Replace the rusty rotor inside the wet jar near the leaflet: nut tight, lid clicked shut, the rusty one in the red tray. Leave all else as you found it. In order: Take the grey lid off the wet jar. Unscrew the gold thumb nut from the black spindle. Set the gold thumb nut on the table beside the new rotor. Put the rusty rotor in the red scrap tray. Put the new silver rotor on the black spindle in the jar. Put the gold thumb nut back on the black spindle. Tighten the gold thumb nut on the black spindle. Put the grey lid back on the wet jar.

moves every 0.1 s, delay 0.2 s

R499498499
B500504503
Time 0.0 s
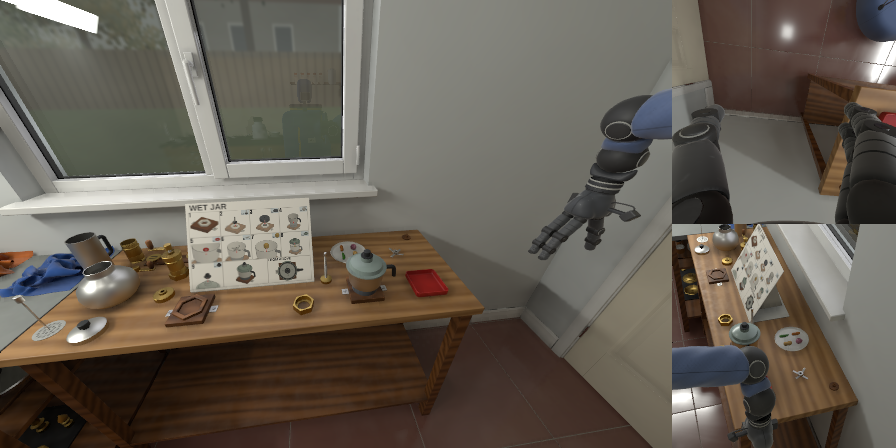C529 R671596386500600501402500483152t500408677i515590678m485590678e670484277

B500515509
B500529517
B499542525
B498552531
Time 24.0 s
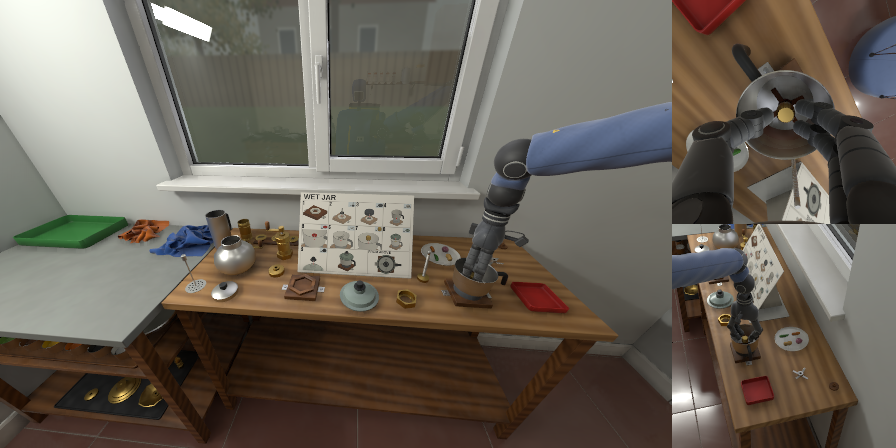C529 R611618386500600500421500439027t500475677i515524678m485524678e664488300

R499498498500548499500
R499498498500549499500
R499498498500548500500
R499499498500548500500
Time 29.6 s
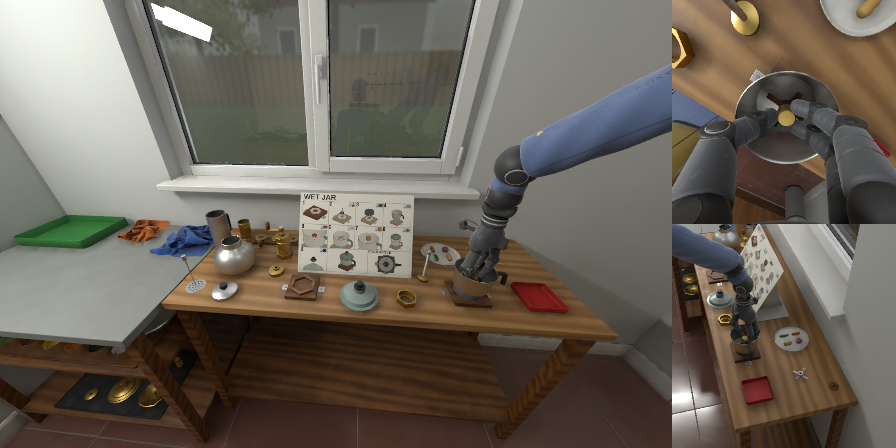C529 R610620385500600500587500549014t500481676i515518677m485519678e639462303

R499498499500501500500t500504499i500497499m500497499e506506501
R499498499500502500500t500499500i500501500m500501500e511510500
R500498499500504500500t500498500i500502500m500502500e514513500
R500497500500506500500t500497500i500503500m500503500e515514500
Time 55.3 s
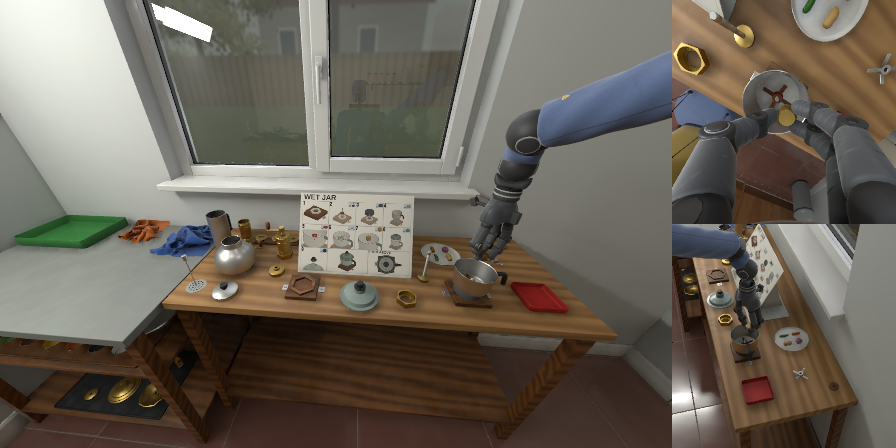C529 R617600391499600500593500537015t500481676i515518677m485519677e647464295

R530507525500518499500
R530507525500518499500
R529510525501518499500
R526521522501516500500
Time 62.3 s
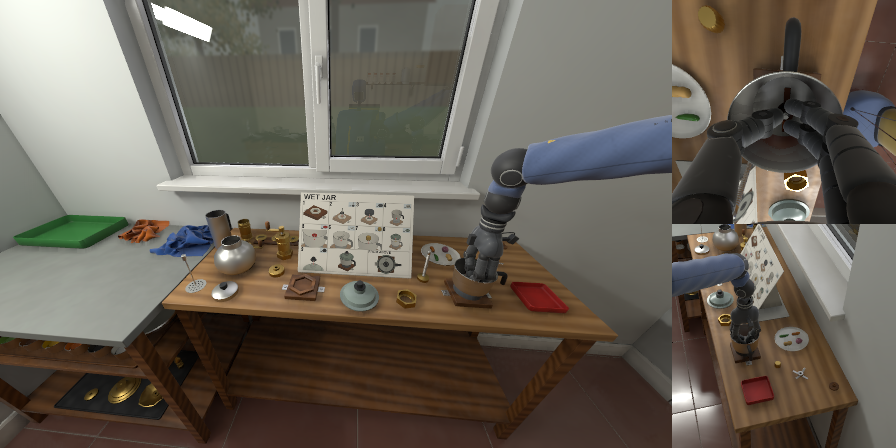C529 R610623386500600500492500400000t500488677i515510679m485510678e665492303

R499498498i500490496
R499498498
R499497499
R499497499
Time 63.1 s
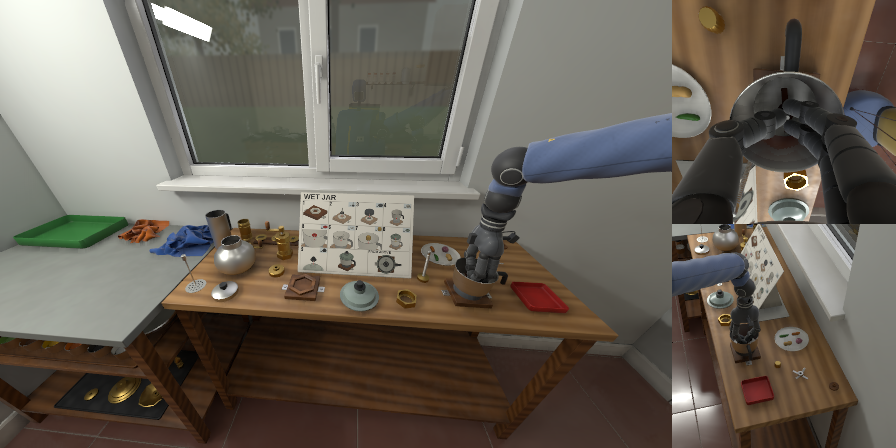C529 R610622386500600500492499400000t500492675i515507678m485511678e665492302

R499492499
R499490499
R499486499m500490496
R499482499t500506497i500496498m500491497
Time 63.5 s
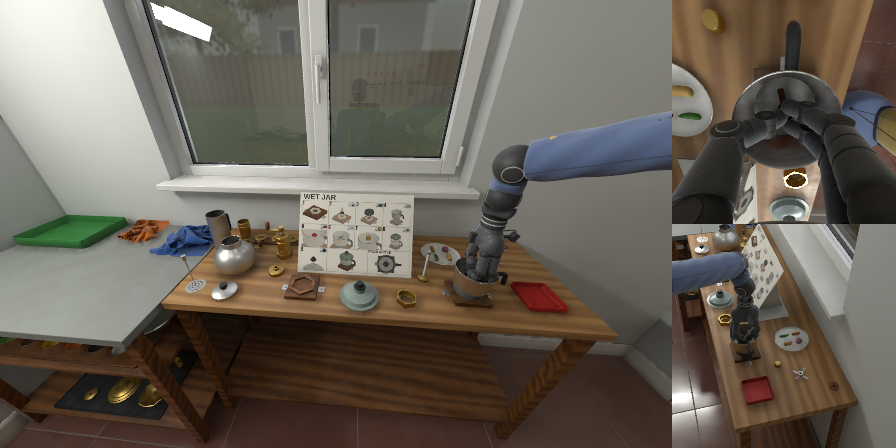C529 R610620386500600500492500400000t500493675i515505677m485511678e665491301

R499477499
R499475498
R499476499t500504498i500497499m500493497
R499480499
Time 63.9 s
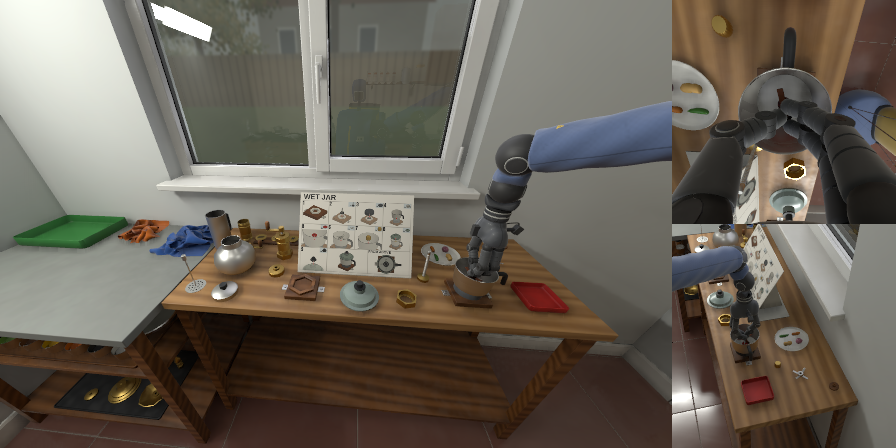C529 R610612386500600500492500400000t500492675i515505677m485510679e664487298

R499485500
R500490499
R500494499
hold
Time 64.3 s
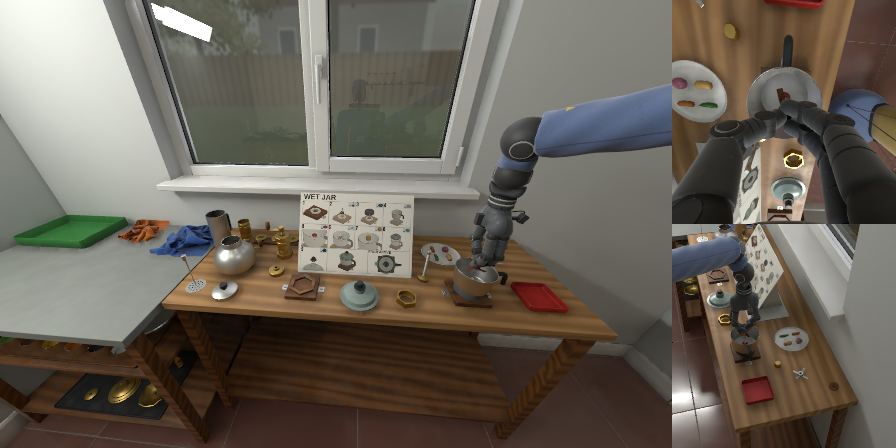C529 R610605386500600500492500400000t500492675i515505677m485510678e663484296

hold
hold
R500492499
R502485498
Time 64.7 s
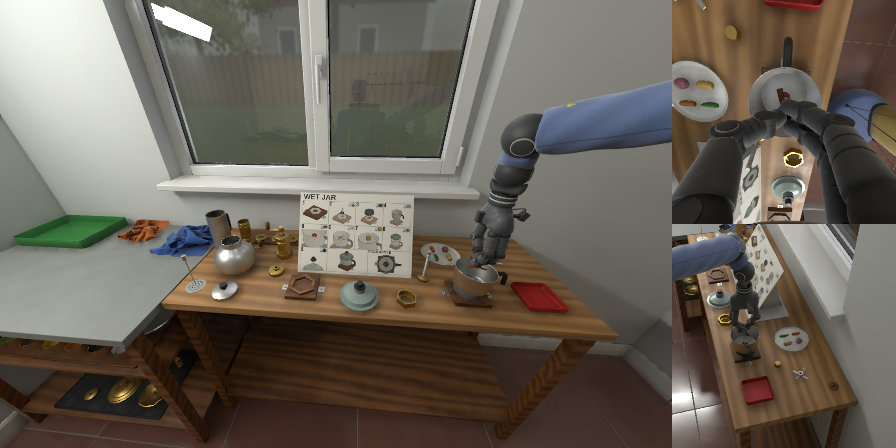C529 R610604386500600500492500400000t500492675i515505677m485510678e663484296

R512484497
R524489495e505497485
R536497493e505496482
R543503492e510503482
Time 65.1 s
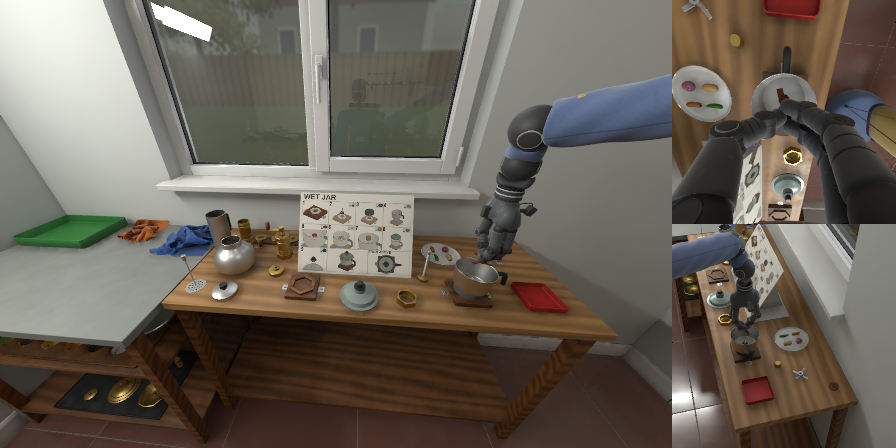C529 R616600385499600500492500400000t500492675i515505677m485510678e665482291

R545507493
R547510492t500506497i500496498m500492496
R547509492t500507497m500491496
R545509492t500508496i500495497
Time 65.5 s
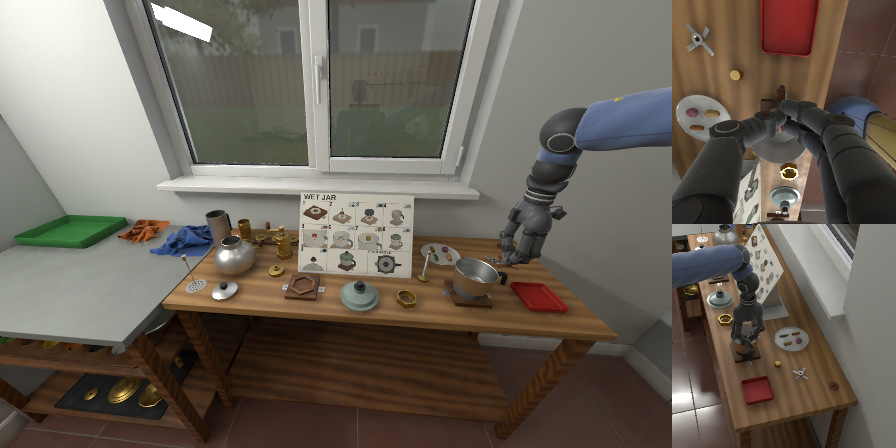C529 R636603383499600500492500400000t500492675i515504677m485510678e670486282

R545511492
R543516493
R534524494
R525530495i500495498
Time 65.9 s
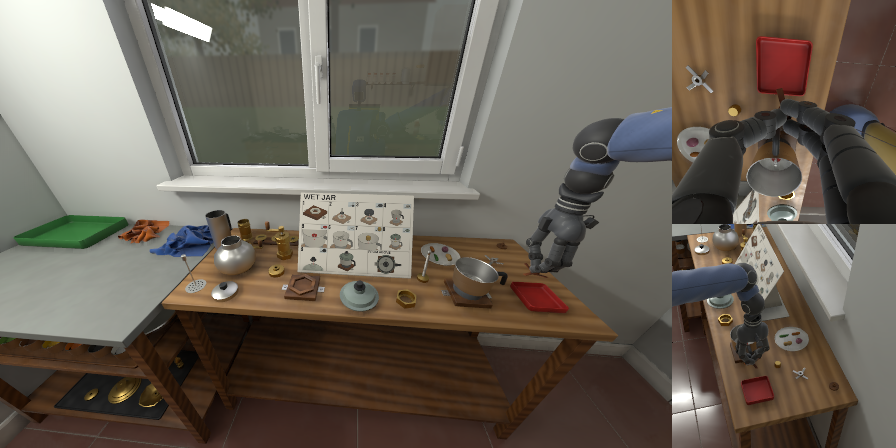C529 R656609380499600500492500400000t500492675i515504676m485510678e676491276

R513530497
R505525498
R500517498
R499510499
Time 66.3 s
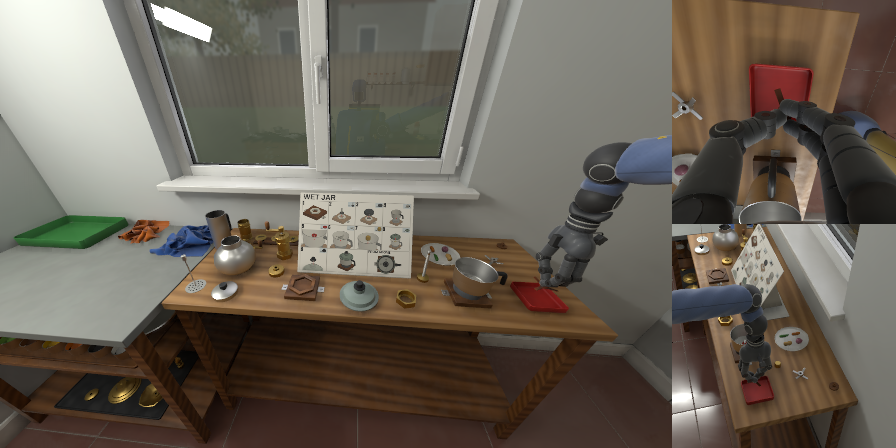C529 R663622379499600500492499400000t500492675i515504676m485510678e679499276

R499503499
hold
R499498499
hold
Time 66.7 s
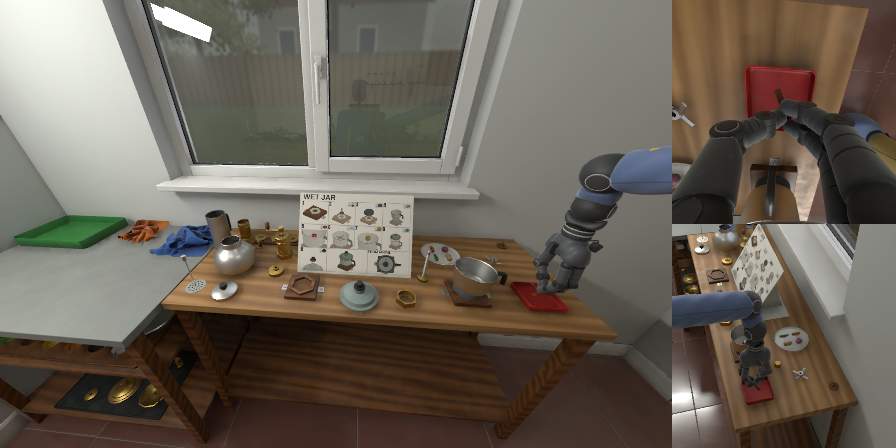C529 R663625379500600500492500400000t500492675i515504676m485510678e680500277

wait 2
R501503502
R503508504
R503513504
R502515502
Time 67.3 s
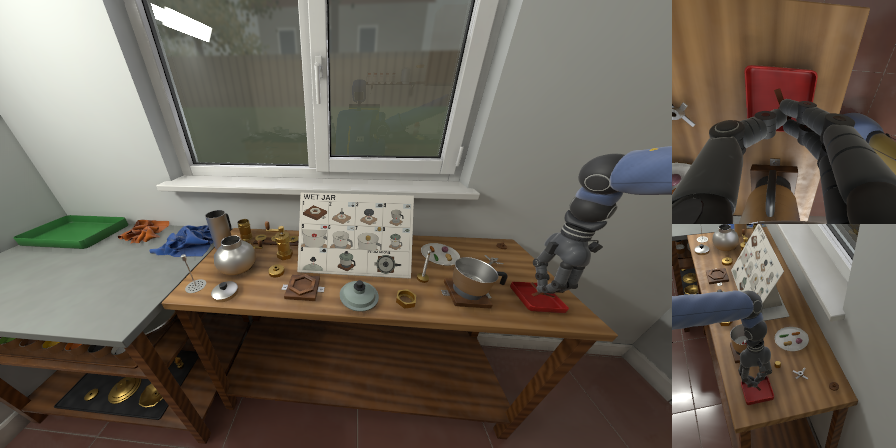C529 R664626380500600500492500400000t500492675i515504676m485510678e680501279

R500512500
R500508499
R499504499
R499503499
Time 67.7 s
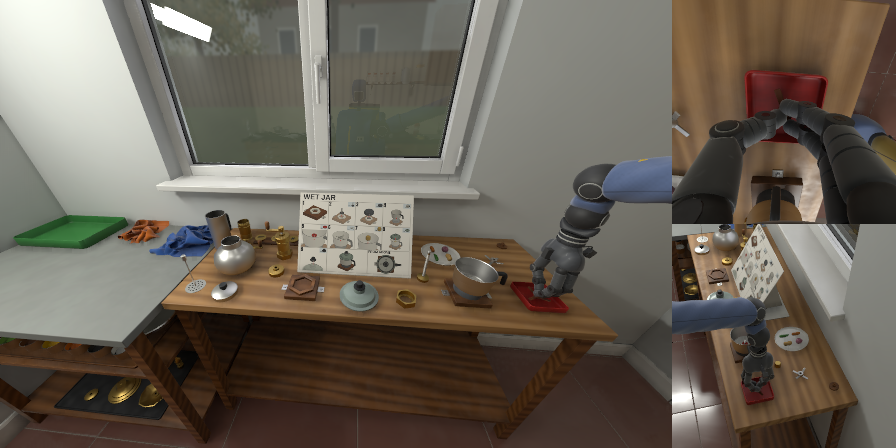C529 R664633381500600500492500400000t500492675i515504676m485510678e681505280

hold
hold
hold
Rt500506497i500497498m500492496
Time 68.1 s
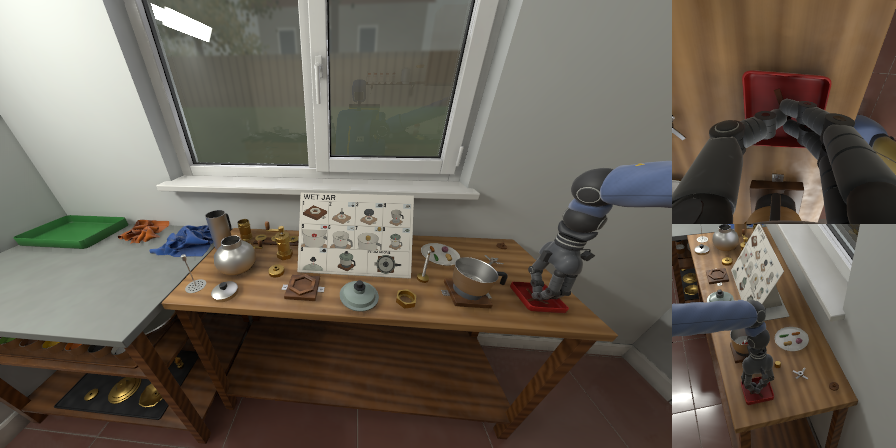C529 R665634381500600500492500400000t500492675i515504676m485510678e681505281

R499498498t500499499i500504500m500499498
Rt500490501i500512501m500506499
Rt500488502i500515502m500509500
R499497499m500509501
R499495499t500495501m500505501
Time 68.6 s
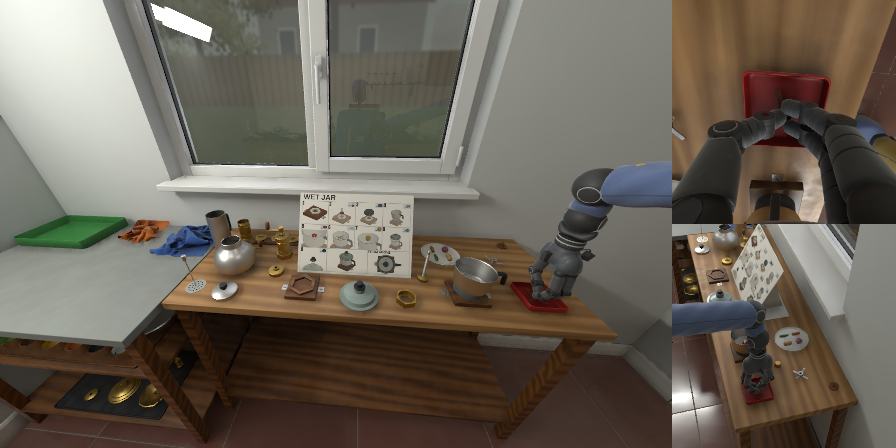C529 R665634380500600500492500400002t500487675i515510677m485512677e681505281

R499489499
R499483500
R499476506500497500500
R498474513500494500500
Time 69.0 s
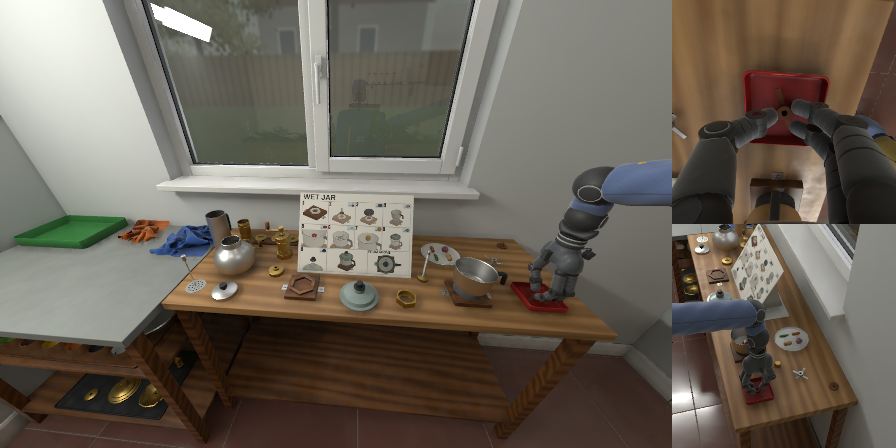C529 R664632381500600500492500400016t500480677i515519678m485519678e680503280

R496481523500491500500e491497521
R495491531500488500500e489500530
R495498536500486500500
R495498539501484500500
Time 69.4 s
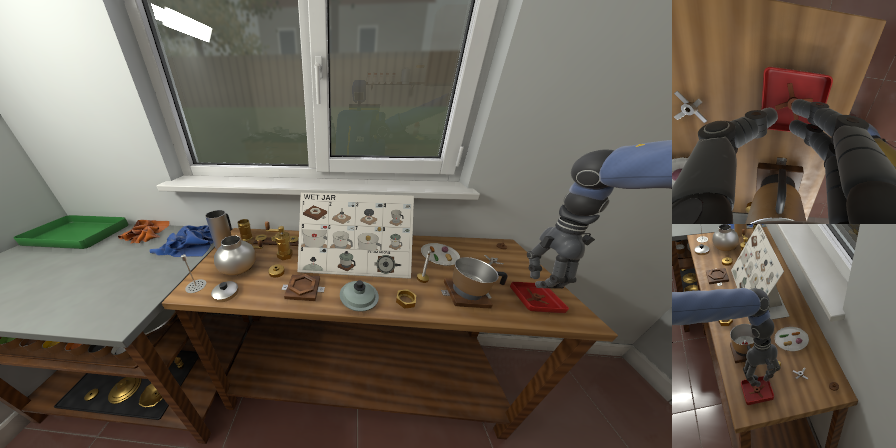C529 R664623387500600500501500400017t500480677i515519678m485519678e677499284

R494498540501483500500
R494497543501482500500
R494498543501483500500
R494499541501484500500
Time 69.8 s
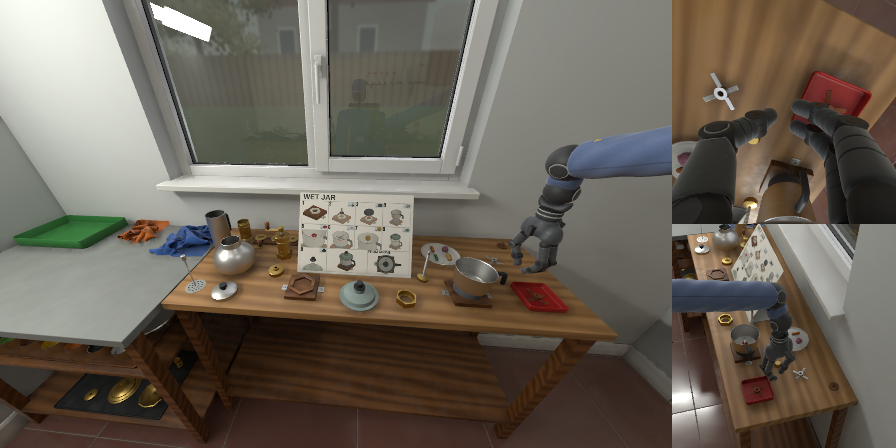C529 R661623406500600499527499404017t500480677i515519678m485519678e664494306

R495498537502485500500e478505535
R496498529502488500500e486510526
R497498521501491500500e489509520
R498497512501494500500
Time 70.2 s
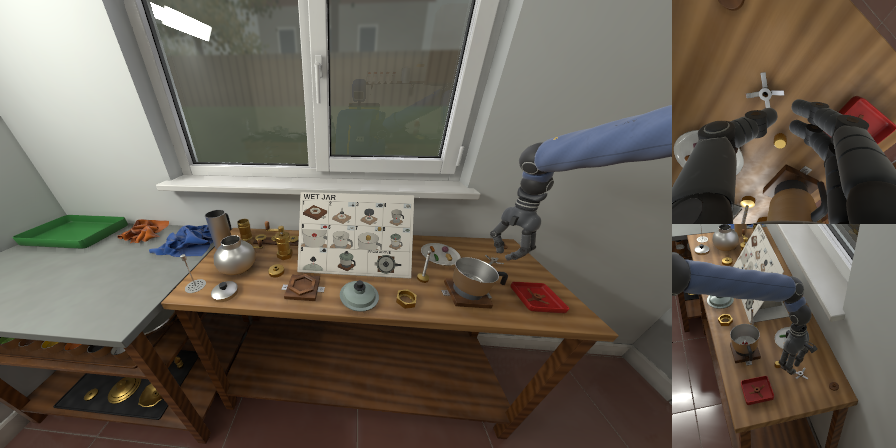C529 R659623423500600499549499413017t500480677i515519678m485519678e654494320

R498497506501497500500
R499498501
R500498500
hold
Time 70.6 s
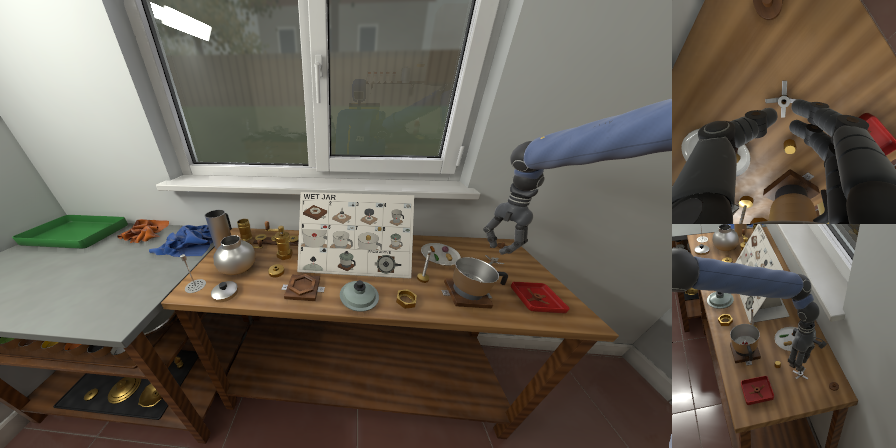C529 R659623428500600500555500417017t500480677i515519678m485519678e651494323

hold
hold
R500505499500499500500
R500512499
R501518499
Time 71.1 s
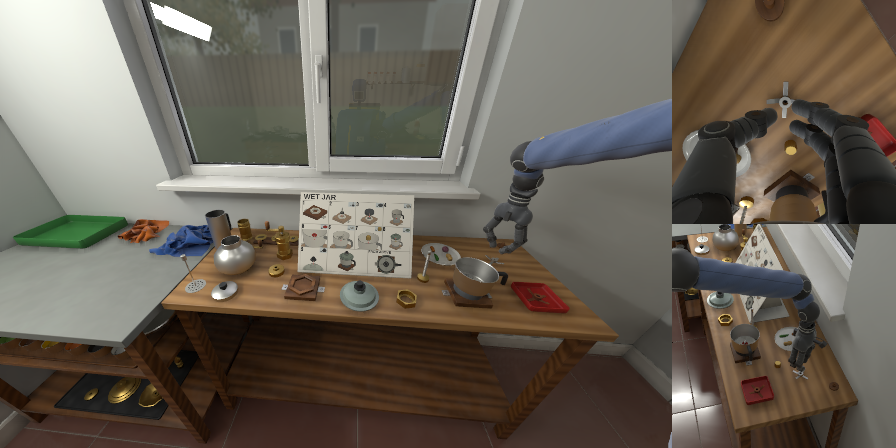C529 R659624429500600500555500417017t500480677i515519678m485519678e651495324

R500519500501499500500
R500515499
R499509499
R499505499
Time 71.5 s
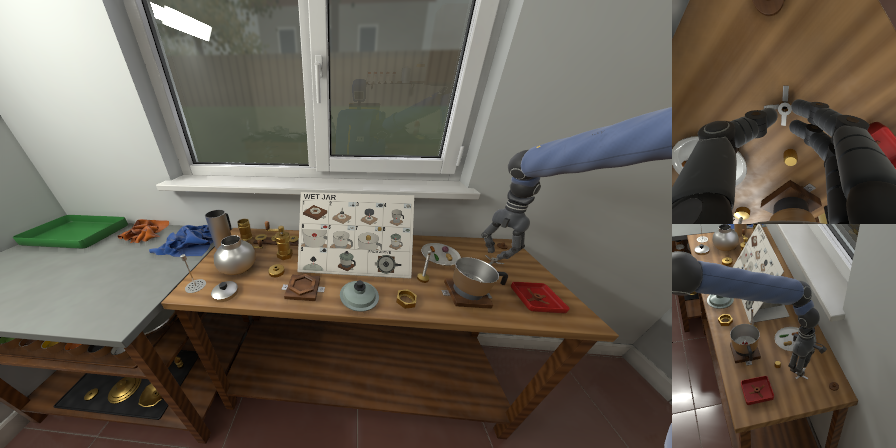C529 R659632429500600500557500418017t500480677i515519678m485519678e652499325

R499504499
hold
hold
hold
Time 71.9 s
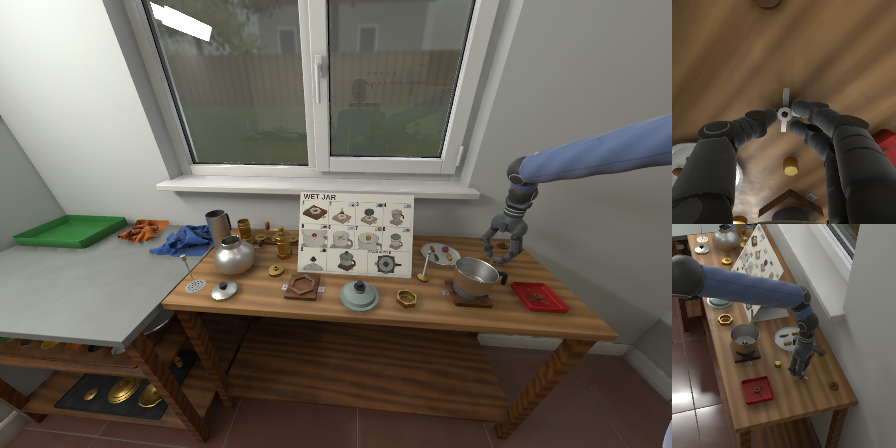C529 R659635429500600500557500418017t500480677i515519678m485519678e653500326

hold
hold
Rt500504500i500496500m500496500
Rt500505500i500495500m500495500
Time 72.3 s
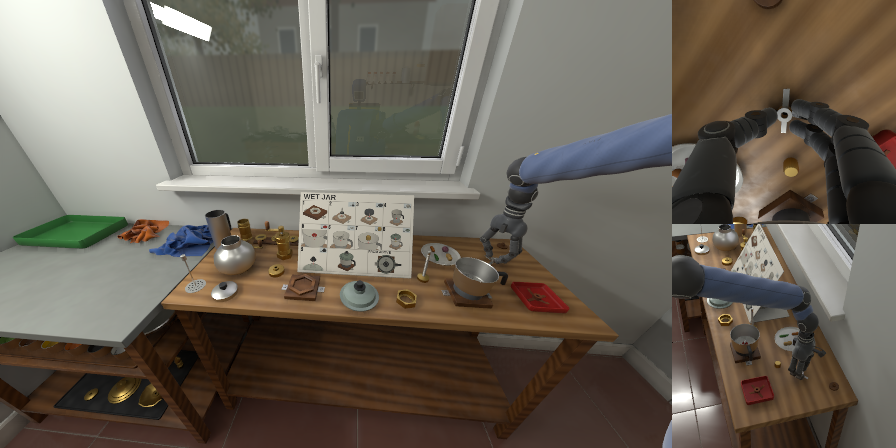C529 R659635429500600500557500418017t500480677i515519678m485519678e653500326

Rt500505500m500495500
Rt500505500i500495500m500495500
Rt500505500i500495500m500495500
Rt500505500i500495500m500495500
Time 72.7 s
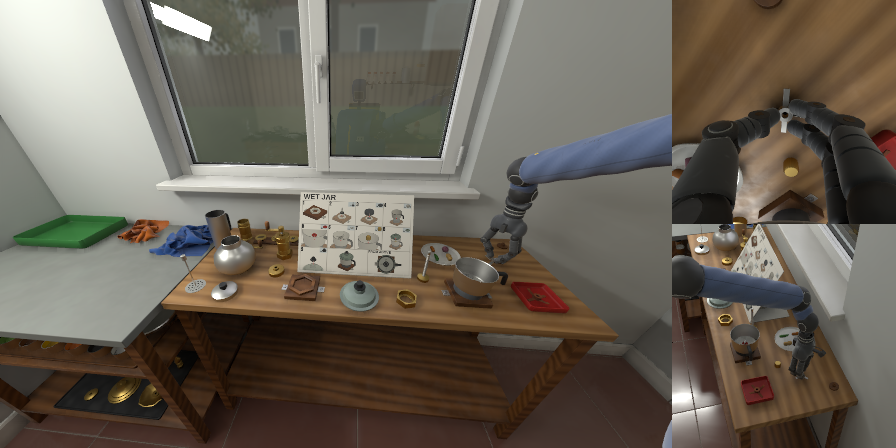C529 R659635429500600500557500418008t500484677i515515678m485515678e653500326

Rt500499500i500495500m500499500
Rt500502499i500499500m500497499
Rt500506497i500497498m500494497
Rt500511496i500495497m500491496
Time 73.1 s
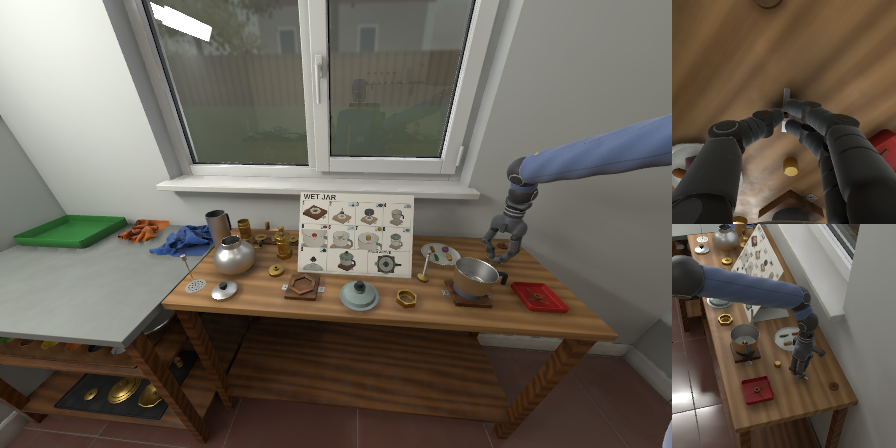C529 R659635429500600500557500418000t500488677i515509678m485512679e653500326

Rt500511496i500494497m500490496
hold
R499498498t500508496
R499497498t500507496i500496498m500491496
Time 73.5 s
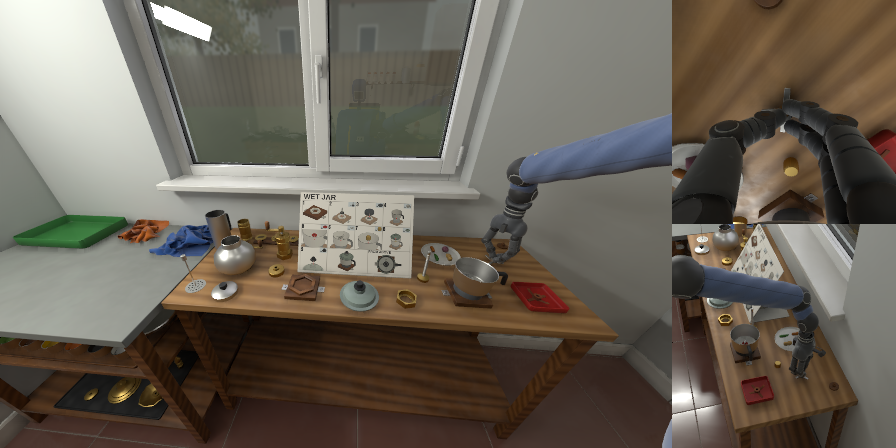C529 R659635429500600500557500418000t500492675i515507677m485511679e653500326

Rt500506497i500497499m500492497
R499496499t500504498i500498499m500493497
hold
R499496499
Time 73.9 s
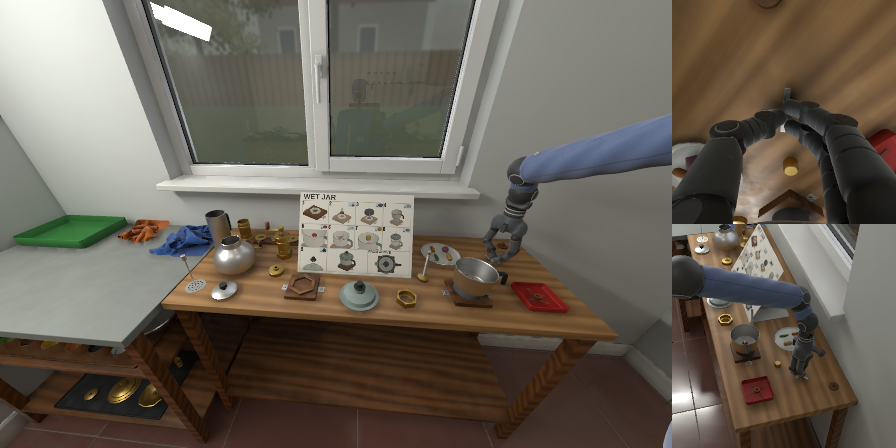C529 R659635429500600500557500418000t500492675i515507677m485511679e653500326

R499496499
R499493499
R499489499
R499487499
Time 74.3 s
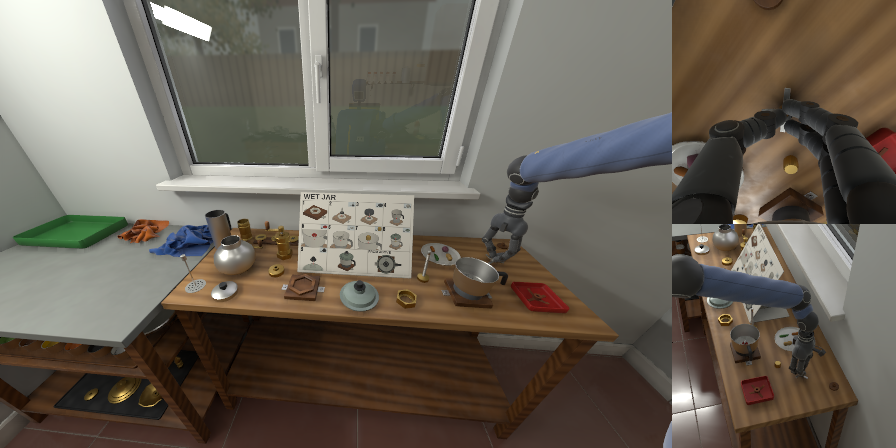C529 R659634429500600500557500418000t500492675i515507676m485511678e653499325

R499488499
hold
R500497499
hold
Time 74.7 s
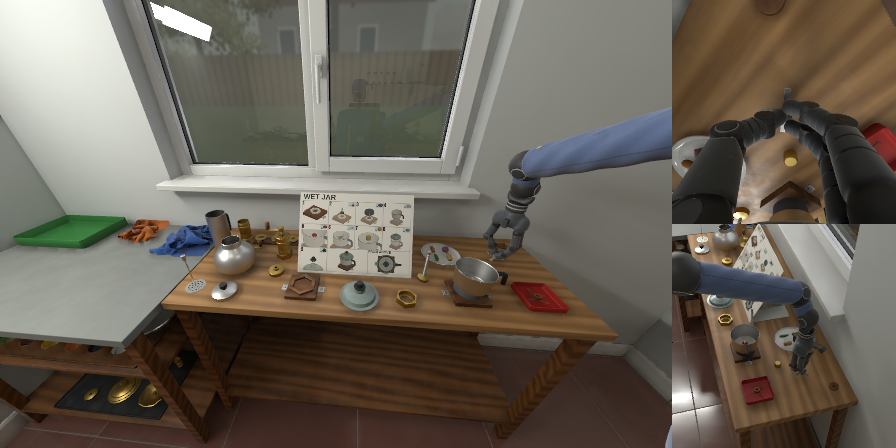C529 R659630429500600500557501418000t500492675i515507676m485511678e652497325

hold
R499491499
R498483498
R495474496500500499500e498494498
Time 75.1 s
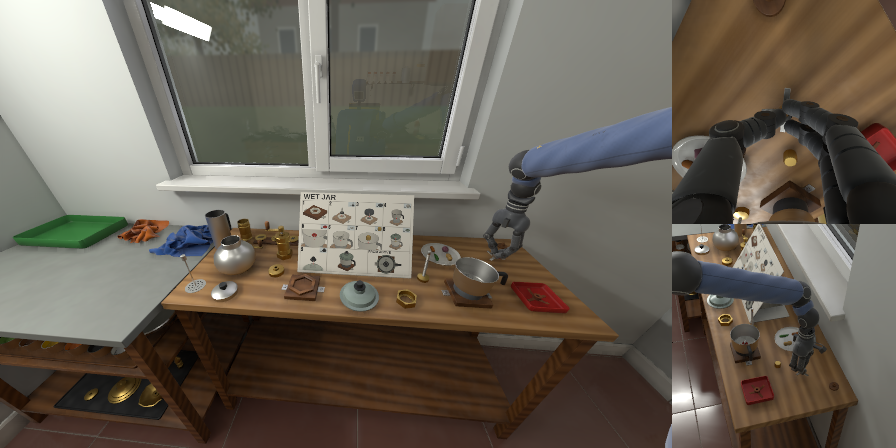C529 R659629429500600500557500418000t500492675i515507676m485511678e652497324

R492468493
R484466485t500505498
R475468478
R469473473
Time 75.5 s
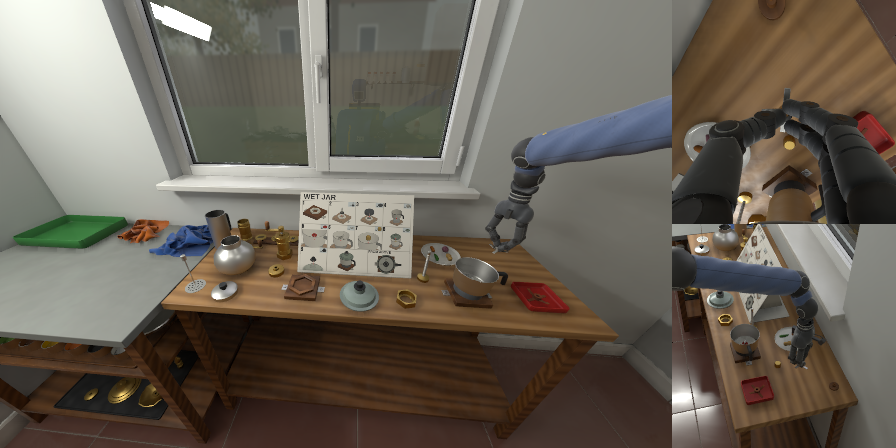C529 R656617425501600501557500418000t500492675i515507676m485511678e652490319

R465478470t500506497i500497499m500492497
R464482467t500508496i500496498m500491496
R464484468m500490496
R463484468
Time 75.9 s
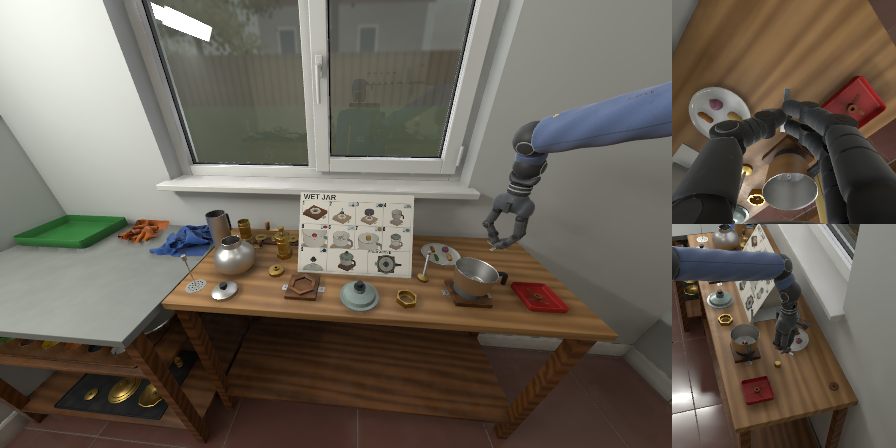C529 R642607413501600501557500418000t500492675i515507676m485511678e655483308

R462483467e507496483
R463483468
R464485468
R463490467
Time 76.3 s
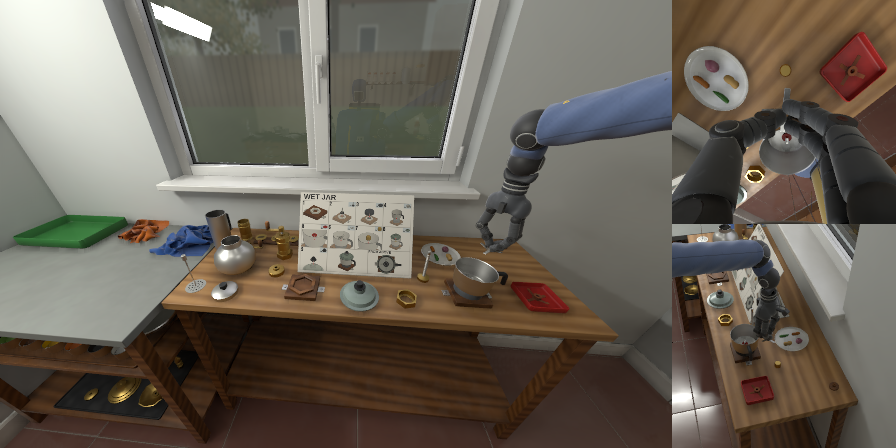C529 R626601400501600501557500418000t500492675i515507676m485511678e658479299

R464499468
R472516476
R483531486
R493534493
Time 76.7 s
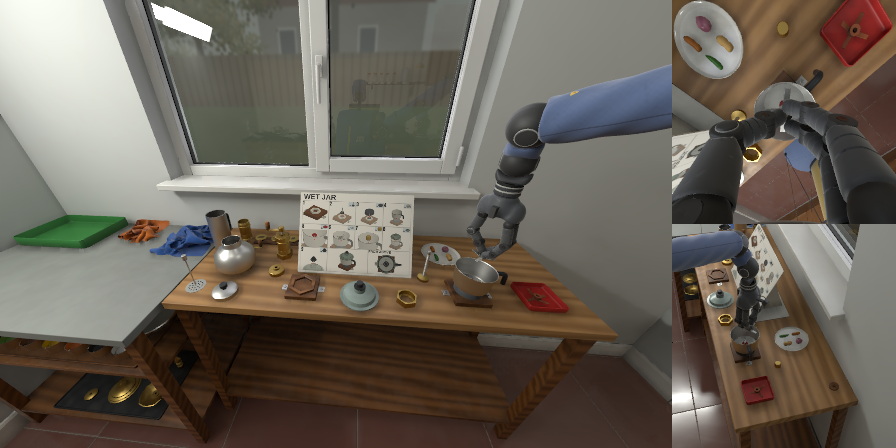C529 R613600388501600501557500418000t500492675i515507676m485511678e659477295

R498528497t500506497i500497499m500492497
R499518498t500508496i500496498m500491496
R498510498t500505498i500498499m500493497
hold
